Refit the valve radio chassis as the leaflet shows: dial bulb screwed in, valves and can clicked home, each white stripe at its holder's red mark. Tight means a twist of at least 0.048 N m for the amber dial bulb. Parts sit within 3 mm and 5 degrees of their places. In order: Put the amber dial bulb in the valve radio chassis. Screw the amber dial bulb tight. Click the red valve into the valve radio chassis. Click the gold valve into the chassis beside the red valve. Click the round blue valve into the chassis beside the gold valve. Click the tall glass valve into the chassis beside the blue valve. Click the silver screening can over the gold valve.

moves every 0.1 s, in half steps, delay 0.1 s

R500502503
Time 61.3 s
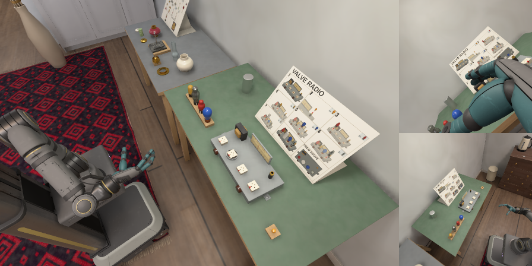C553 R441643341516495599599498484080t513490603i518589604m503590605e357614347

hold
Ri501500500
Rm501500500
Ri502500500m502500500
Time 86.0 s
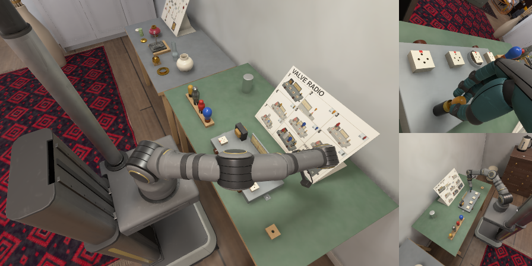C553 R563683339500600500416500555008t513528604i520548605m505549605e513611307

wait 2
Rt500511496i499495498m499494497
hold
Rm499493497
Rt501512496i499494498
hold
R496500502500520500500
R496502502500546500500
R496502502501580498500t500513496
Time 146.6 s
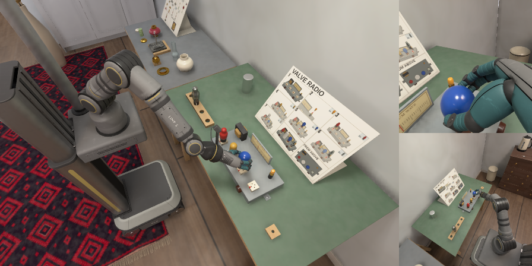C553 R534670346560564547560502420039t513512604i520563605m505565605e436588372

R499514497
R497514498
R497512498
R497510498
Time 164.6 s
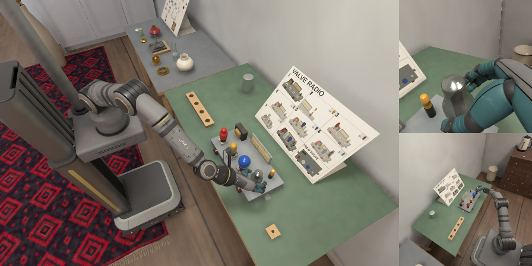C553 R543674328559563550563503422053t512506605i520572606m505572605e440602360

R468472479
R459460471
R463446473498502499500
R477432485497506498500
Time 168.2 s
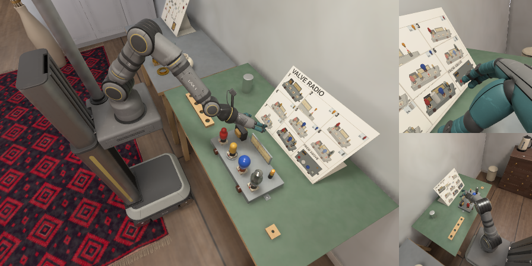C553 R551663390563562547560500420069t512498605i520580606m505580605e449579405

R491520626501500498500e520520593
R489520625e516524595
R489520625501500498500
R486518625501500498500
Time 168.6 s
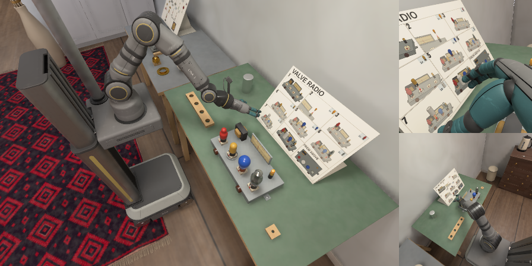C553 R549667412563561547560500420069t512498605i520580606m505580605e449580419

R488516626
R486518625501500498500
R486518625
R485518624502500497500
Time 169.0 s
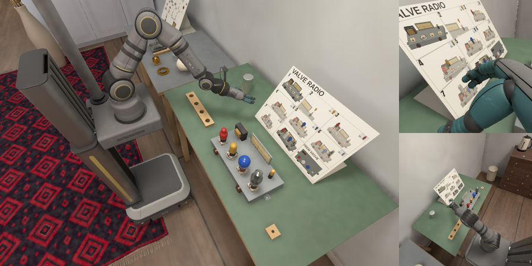C553 R547670435564561548560500420069t512498605i520580606m505580605e446583433

R485518624
R486520623e485562595
R487520614501500498500e484568593
R488520600
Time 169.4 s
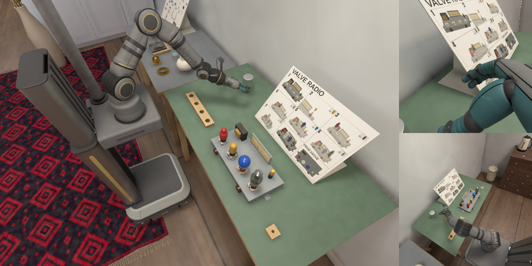C553 R546673455564560548560500420069t512498605i520580606m505580605e443587444

R492518577
R496516550
R499510523
hold
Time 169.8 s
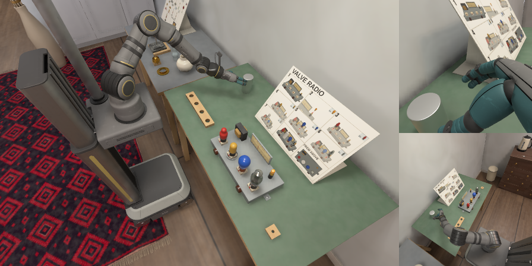C553 R545676470564559548560500420069t512498605i520580606m505580605e439594455

R497502493
hold
hold
hold
hold
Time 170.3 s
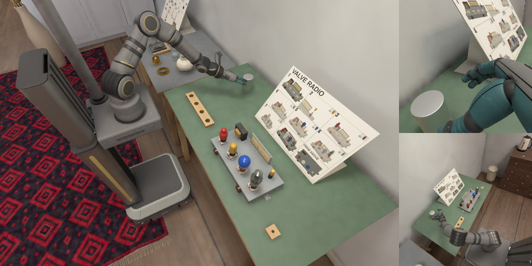C553 R545676470565559548560500420069t512498605i520580606m505580605e439595455

R498500492
R501500488
hold
R498500489
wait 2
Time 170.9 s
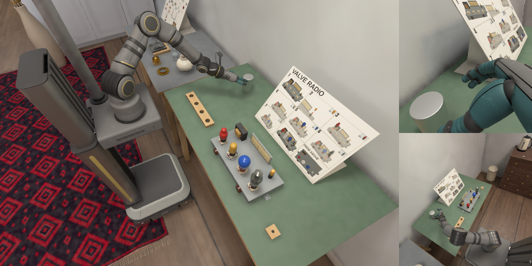C553 R546676469564559548560500420069t512498605i520580606m505580605e439595455

R506510499501502498500
R516518506
R524530514
R528532519
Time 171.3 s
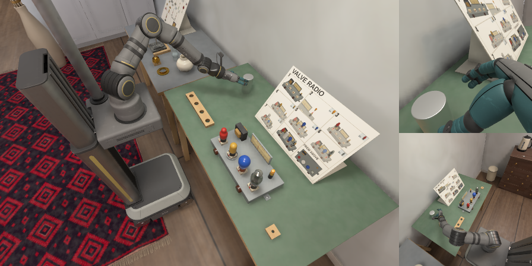C553 R549678471565559548559500420069t512498605i520580606m505580605e441599457

R527532518
R523528516
R520526513
R518524512t500502500i500498500m500497500
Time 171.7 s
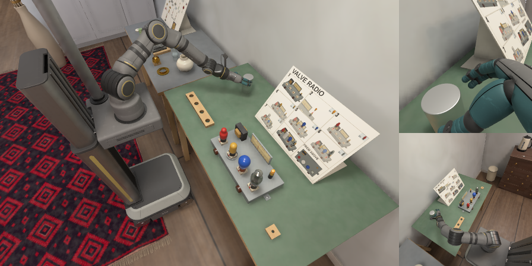C553 R554684476565559548559500419069t512498605i520580606m505580605e444606458

R517522511t500504500i500496500m500495500
R513518506i500496500m500495500
R506512502t500503500i500496500m500495500
R498506496t500503500i500496500m500495500
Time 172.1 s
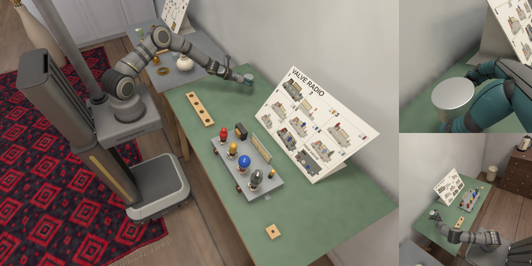C553 R558687479565559548559500419060t513502605i520575606m505575605e448611458

Rt500503500i500496500m500495500
Rt500503500i500496500m500495500
Rt500503500i500496500m500495500
Rt500499500i500496500m500501500
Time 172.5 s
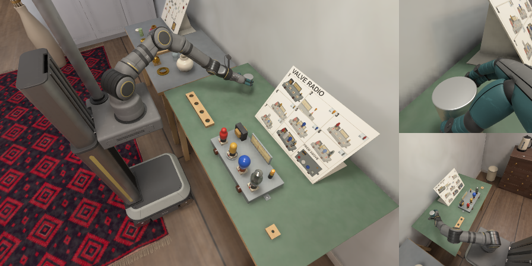C553 R558687479565559548559500419053t513504605i520571606m505570605e448611458

Ri500495500m500501500
Rt500505500i500499500m500497500
Rt501516499i500495499m500492498
Rt502526497i499491499m500488497
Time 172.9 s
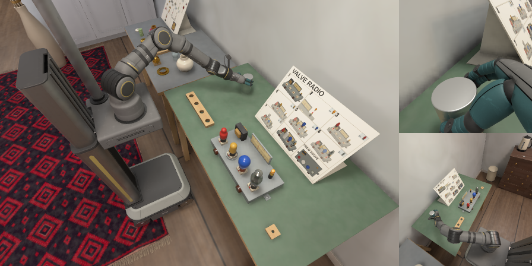C553 R558687479565559548559500419052t513505605i520569605m505569605e448611458

R490500493t502526497i499489499m500488497
Rt501526496i499487498m500486497
hold
hold
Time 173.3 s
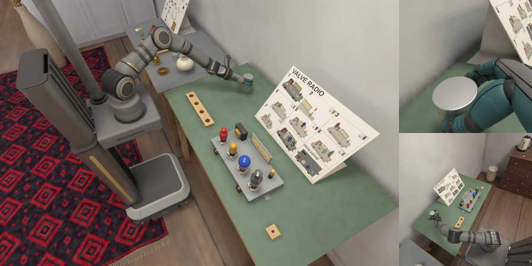C553 R558687479565559548559500419049t513506605i520568605m506569605e448611458

hold
R493498493
R492484490
R489466481
R481450456500504500500
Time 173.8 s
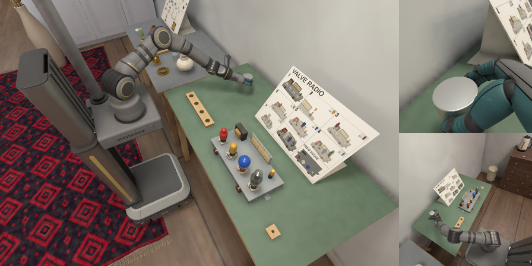C553 R558686479565559548559500419049t512506605i520568605m506568605e447609458

R471446428500508500500
R462446402500512500500
R456450389501512498500
R453452382501512498500
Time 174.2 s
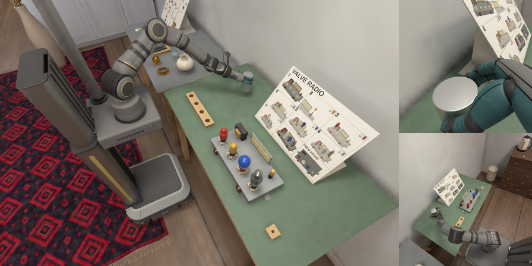C553 R554676467567559545555500417049t512506605i520568605m506568605e442597454

R456454379500512500500
R456454379500514500500e494460465
R457454380500514500500t503526496i499488499e493464464
R456454382500514500500e494466462
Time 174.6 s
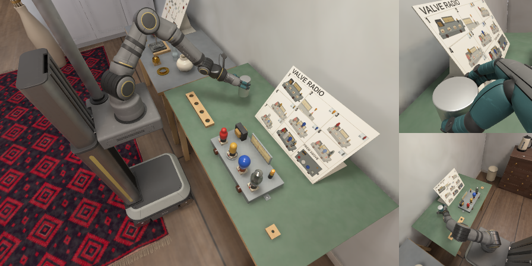C553 R547667448571558541550500413049t512506605i520568605m506568605e438585446

R459454381500512500500e494466458
R460454380500512500500
R460458380500512500500
R461460378500514500500
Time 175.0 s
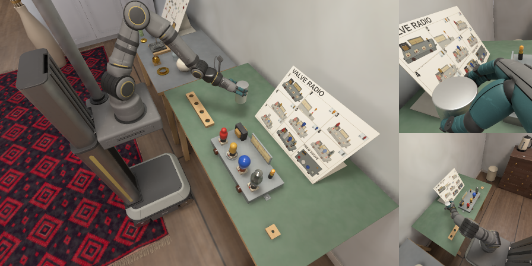C553 R541660430573558536544501410049t514506605i520568605m506568605e435577437

R463464379500514500500
R464466377498512499500
R467470377498512499500
R468476375500512500500
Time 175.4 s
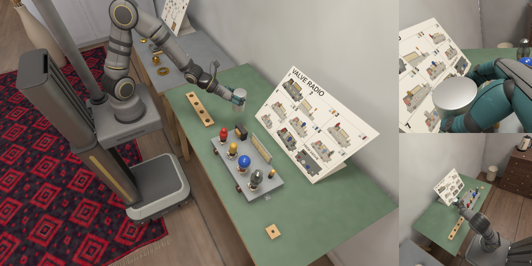C553 R534653407576558530536500407049t514506605i520568605m506568605e429570422

R469480374500514500500
R470488372500514500500
R472494373500514500500
R474502380500512500500t500526496
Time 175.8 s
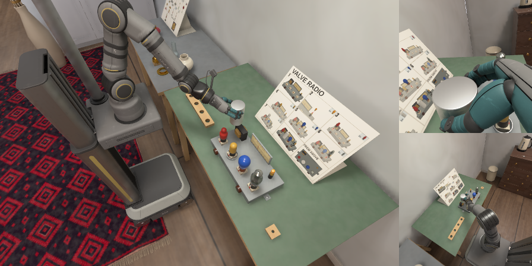C553 R529649385578558524529500404049t514506605i520568605m506568605e428568414

R477508391499510502500
R482514416499508502500
R487518441500506500500
R492514466
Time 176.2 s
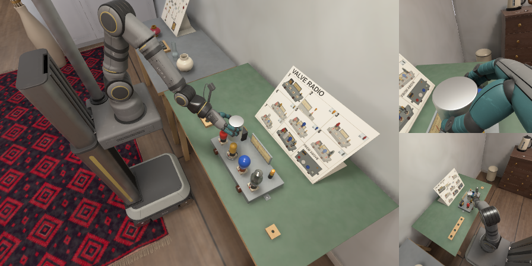C553 R526651368579559519524500403049t513506605i520568605m506569605e431569410

R496508485500502500500
R497502493
hold
hold
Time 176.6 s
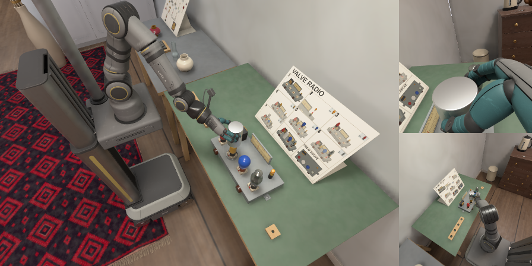C553 R525652365579558518522501403049t513506605i520568605m506569605e432569410

hold
hold
R494502494
hold
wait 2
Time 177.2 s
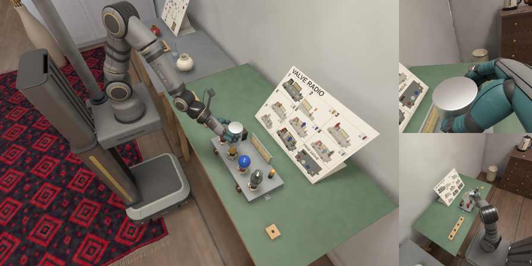C553 R525652365579558518522501403049t513506605i520568605m506569605e432569410

R499512494499500502500
R501526496499500504500
R501542496
R498552496
R495558497
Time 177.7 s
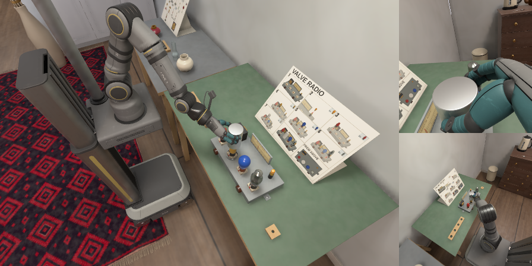C553 R526657365578560518522501403049t513506605i520568605m506569605e438572410

R495560497
R496560495
R496558495e566548520
R496548495
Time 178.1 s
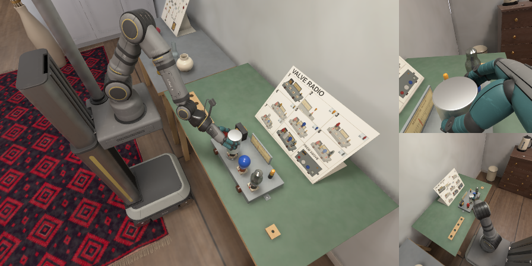C553 R526666365578560518522501403049t513506605i520568605m506569605e444576411

R497534498t502526496
R497520498
hold
hold
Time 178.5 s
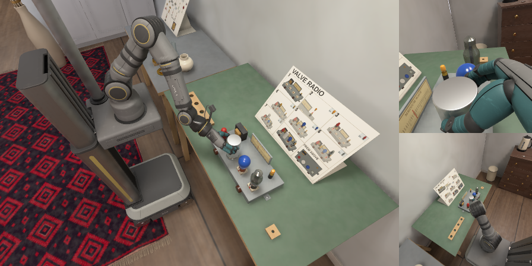C553 R526673365578560518522501403049t513506605i520568605m506569605e451580412

hold
R498506496
R496512495
R497516493
R496516495
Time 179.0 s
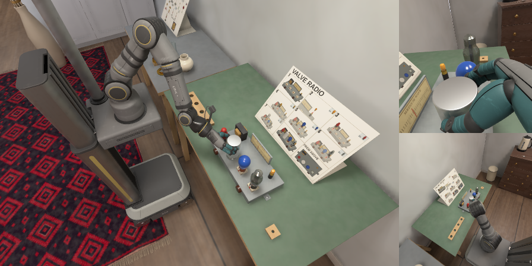C553 R526674365578560518522501403049t513506605i520568605m506569605e452581412

R498514496
R498510496
R498508496
hold
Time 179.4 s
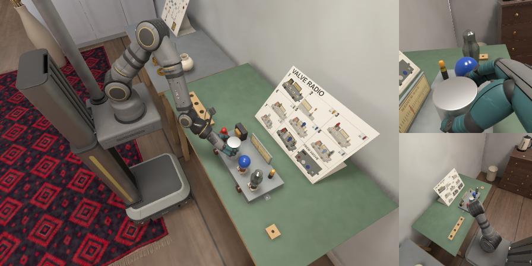C553 R526676365578560518522501403049t513506605i520568605m506569605e454583411

hold
hold
R497506498t503531494i498485498m499484497
R497510498t504538490i498481496m499481495
R497516498t504539490m499480495
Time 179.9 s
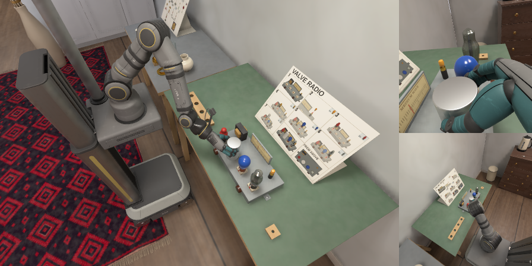C553 R526677365578560518522501403049t513507605i520568605m505568605e454584412

R496516495i498480496
R496518495
R497520498
R498524499
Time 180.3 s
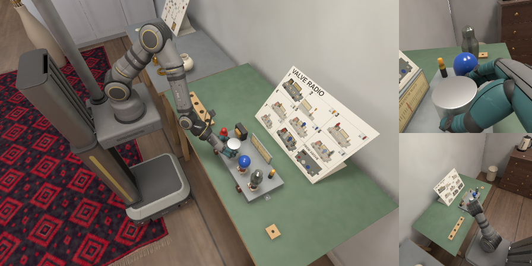C553 R526679364578559518522500403049t516507605i520568605m505568605e456585411

R497526501t499539489
hold
hold
R499512497
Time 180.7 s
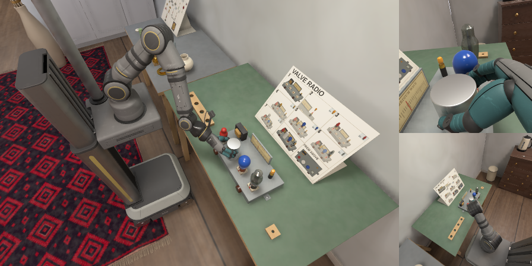C553 R525680364579559518522500403049t517507605i521568605m506568605e457586411

R499502497t499539489m499481494
R499496497
R497490498
R497492498
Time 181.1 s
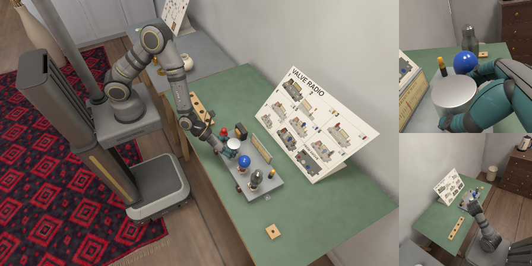C553 R526679365578560518522500403049t516507604i520568605m506568605e455585411

hold
hold
hold
R496496495498498499500t502521498i500490499m500490498
Rt501500500i501500500m500499500
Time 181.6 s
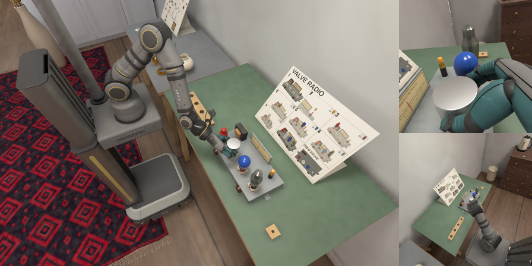C553 R526679365578560518522501402049t514506604i519568605m505568605e455584411

Rt500499500i500501500m500501500
Rt500499500i500502500m500502500
R497500498t501500500i500502500m500502500
Rt501499500i500503500m500503500
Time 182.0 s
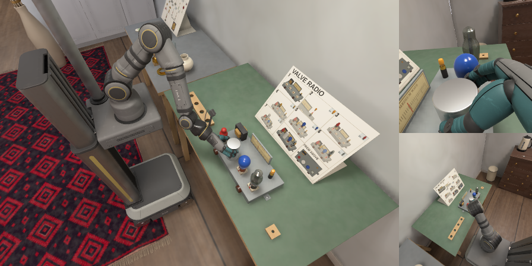C553 R526678364578560518523500403054t514503604i519570605m505570605e455584411

R497502498t500494499i500508500m500508500
Ri500508500
Rt499497500i500505500
Rt499501501
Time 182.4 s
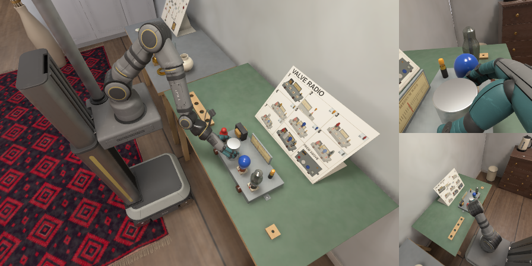C553 R526678365578560518523500403067t514498604i519578605m505577605e455584411

R497502498
hold
Rt500501500m501500500
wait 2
R483492493
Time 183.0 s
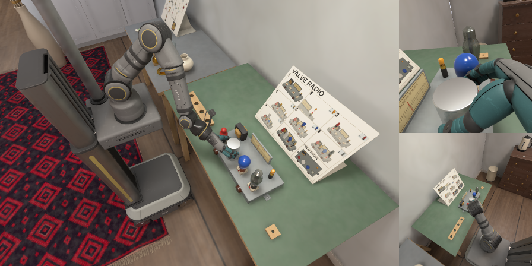C553 R526678365578560518523500403065t513500605i519578605m506578605e455584411

R469480492i501500500
R454468486
R447460482
R451448470
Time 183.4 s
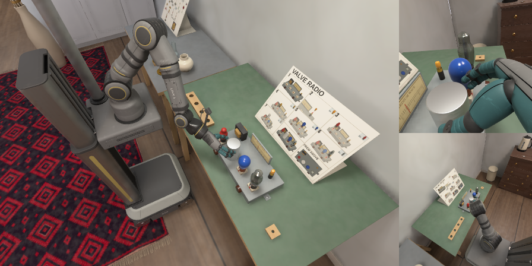C553 R519673363578560518523500403065t513500605i520578605m506578605e449579410

R462438460
R481430449
R498434446
R506446451
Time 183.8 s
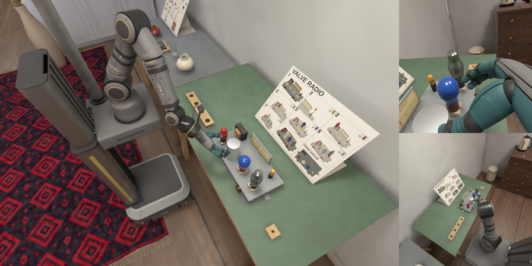C553 R515662356578560518523500403065t513500605i520578605m506578605e438572405

R506460463
R501478477
R499490487498500499500
hold
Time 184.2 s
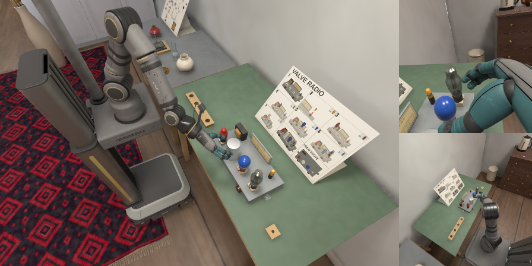C553 R516656352578560518523500403065t513500605i520578605m506578605e435570404

hold
hold
hold
hold
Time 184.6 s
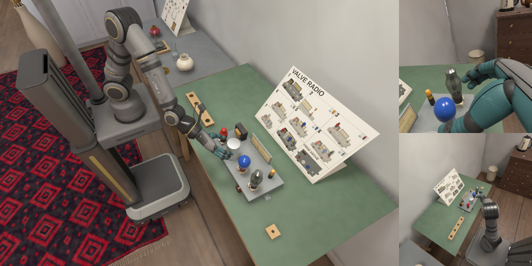C553 R516656351578560518523499403065t513500605i520578605m506578605e435571404

hold
hold
hold
hold
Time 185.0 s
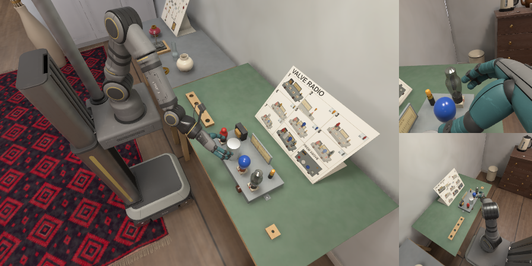C553 R516656352578560518523499403065t513500605i520578605m506578605e435571404

done
